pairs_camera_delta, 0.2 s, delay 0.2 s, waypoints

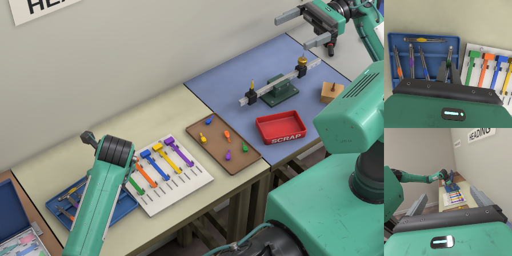R 254 -239 1495, -86 41 -29, -50 -61 62, 110. L -214 147 1523, -20 44 88, 81 -43 40, 11. Camera 2043, 0 -68 -73

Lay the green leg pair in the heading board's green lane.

R: position x=+0 y=+0 z=+1 rotation rx=+0.1 ry=+0.0 rz=+0.0 | L: position x=+2 y=-12 z=-12 rotation rx=-2.9 ry=+4.0 rz=+5.9 grip=-11
